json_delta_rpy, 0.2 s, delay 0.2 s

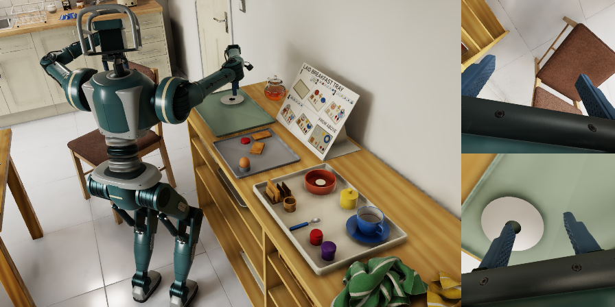R 622 -229 96, 1 1 -100, -97 -22 -1, 67. L 420 333 214, 0 -1 -100, -1 100 -1, 110. Base. Camera -1172 -979 976, 76 34 -55, 37 -93 -6

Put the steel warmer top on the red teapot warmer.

{"base": {"forward": -0.4, "left": -0.6, "turn_left": 0.0}}
